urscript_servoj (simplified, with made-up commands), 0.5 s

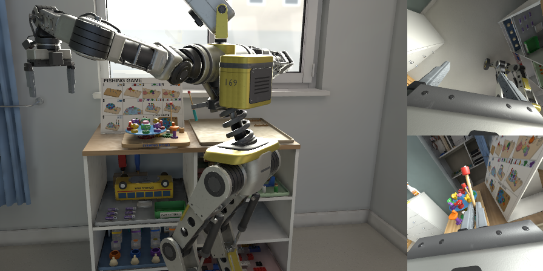R joints 76 89 -116 104 30 38 -132, 425 -313 902, 67 73 -17, 70 -69 -21, 5. L joints 30 105 -15 107 107 -101 13, 309 465 1060, 0 0 -100, 0 -100 0, 110. Torso joints 383. Base. Camera -706 1015 1197, 61 -76 -24, -78 -63 1
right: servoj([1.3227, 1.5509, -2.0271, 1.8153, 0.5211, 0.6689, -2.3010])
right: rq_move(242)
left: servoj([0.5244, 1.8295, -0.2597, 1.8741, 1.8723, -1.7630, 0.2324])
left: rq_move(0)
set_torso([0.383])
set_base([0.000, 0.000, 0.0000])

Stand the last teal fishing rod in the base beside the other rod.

right: servoj([1.1382, 1.2737, -2.0429, 1.7212, 0.9815, 0.9168, -2.9883])
right: rq_move(254)
left: servoj([0.5338, 1.8326, -0.2777, 1.8795, 1.8714, -1.7528, 0.2317])
set_torso([0.386])
set_base([0.000, 0.000, 0.0002])
